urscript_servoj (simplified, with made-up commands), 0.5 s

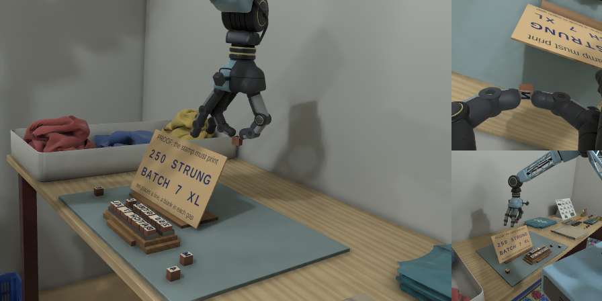R joints 38 53 62 97 -51 62 -82, 760 58 204, 2 -1 -100, -51 86 -2, 12, tips 0 -20 158, 30 100 174, 0 16 160, -30 100 174. Torso joints 515. Base. Camera 288 -922 443, 40 88 -25, 92 -39 8
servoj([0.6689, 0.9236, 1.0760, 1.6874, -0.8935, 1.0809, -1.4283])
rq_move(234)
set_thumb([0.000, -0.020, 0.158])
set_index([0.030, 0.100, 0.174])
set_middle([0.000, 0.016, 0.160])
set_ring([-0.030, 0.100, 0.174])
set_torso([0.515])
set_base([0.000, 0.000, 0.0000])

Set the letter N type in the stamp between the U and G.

servoj([0.8455, 0.8898, 1.2264, 2.0526, -1.0182, 0.9879, -1.8314])
rq_move(255)
set_thumb([0.000, -0.017, 0.156])
set_index([0.030, 0.101, 0.174])
set_middle([0.000, 0.011, 0.158])
set_base([0.000, 0.000, 0.0001])
